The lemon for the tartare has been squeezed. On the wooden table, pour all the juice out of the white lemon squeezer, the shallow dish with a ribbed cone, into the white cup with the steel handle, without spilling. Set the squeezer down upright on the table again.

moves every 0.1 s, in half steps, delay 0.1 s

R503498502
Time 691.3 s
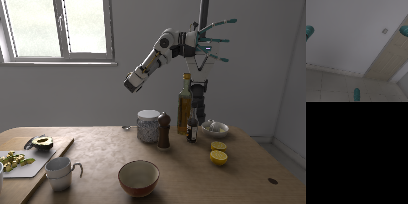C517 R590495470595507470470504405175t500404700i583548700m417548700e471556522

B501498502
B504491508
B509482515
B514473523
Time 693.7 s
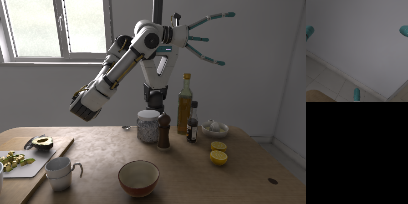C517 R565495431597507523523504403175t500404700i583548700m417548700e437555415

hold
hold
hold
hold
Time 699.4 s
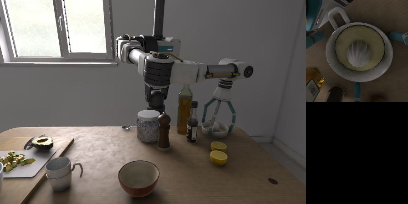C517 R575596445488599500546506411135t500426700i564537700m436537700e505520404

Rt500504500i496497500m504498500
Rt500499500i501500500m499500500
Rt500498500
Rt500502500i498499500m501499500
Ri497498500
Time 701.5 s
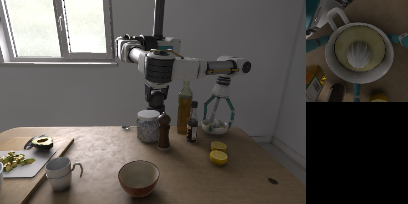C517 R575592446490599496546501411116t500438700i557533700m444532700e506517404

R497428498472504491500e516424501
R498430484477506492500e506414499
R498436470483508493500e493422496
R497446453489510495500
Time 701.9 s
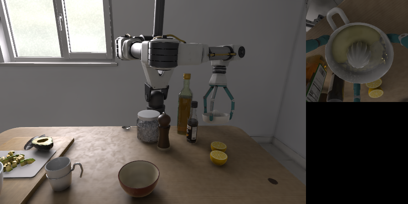C517 R575581445495598480544484412116t500437700i557533700m444532700e509504405

R498458437495512497500
R495472420498514496500
R494482410501516496500
R488490399501518496500
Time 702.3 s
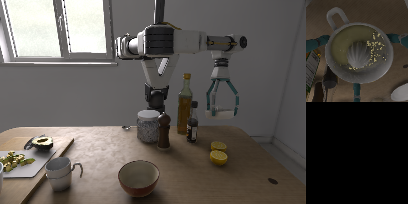C517 R574572434496597474537477410116t500437700i557532700m444532700e504497402

R483494391502520494500
R476496386500520493500
R469496384500520493500
R459496384500522493500
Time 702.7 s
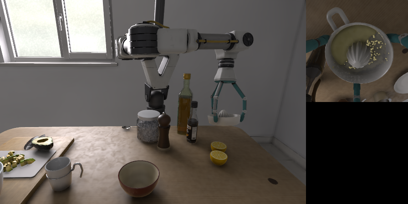C517 R572571415497597476525477406116t500437700i557532700m444532700e492497398

R449496385502522494500
R437496392502522494500
R427496397500522493500
R417496407500522493500
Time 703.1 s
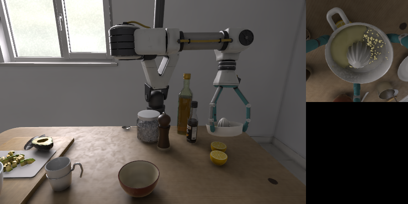C517 R565571396497597477513477404116t500437700i557532700m444532700e477498395

R407496415502522494500
R401496425502522494500
R394496435501522496500t500504500i494498500m504497500
R389496444501522496500
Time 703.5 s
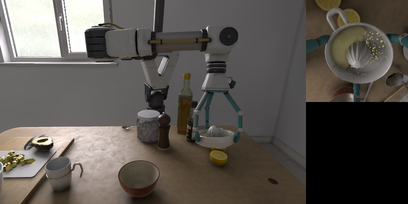C517 R547571378499598479498479402116t500437700i557532700m444532700e459499394

R383496452501522496500
R382496458502522494500
R380496464502522494500
R378496470502522494500
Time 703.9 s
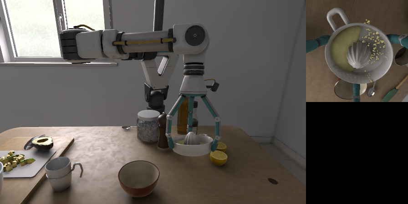C517 R527571368499598479484480404116t500438700i557533699m443532699e440501398

R376494474502522494500
R375494475502522494500
R374494477503522495500i496496501
R374496480503522495500
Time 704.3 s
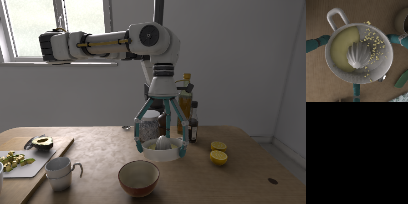C517 R505571362501598481470482406116t500438700i557533699m443532699e420502405

R375496483503522495500
R375496483501522496500
R375496483501522496500
R376494481499522494500
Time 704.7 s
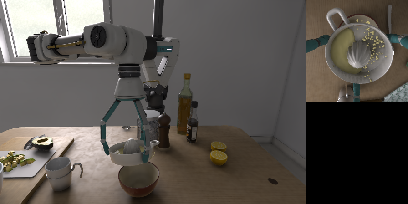C517 R482571358502598482457485411116t500438700i557532700m444532699e404503416

R379494480497522493500
R384492479496520492500
R391494481496518492500
R401492480493518493500
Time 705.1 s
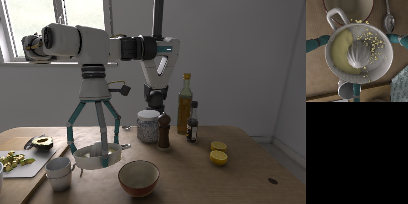C517 R461571354504598481445486418116t500438700i557532700m443532699e392504428

R409492481493516493500
R423492483491514492500
R433492485490512493500
R447492486492510495500
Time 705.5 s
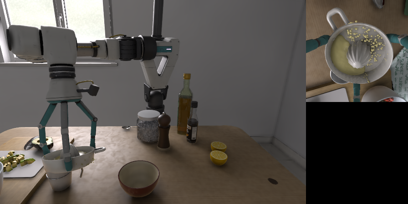C517 R444570350507597476436486424116t500438700i557532700m443532699e385503438

R459492490493508496500
R473494494
R485494497497502498500
R493494500i495497500m506498501
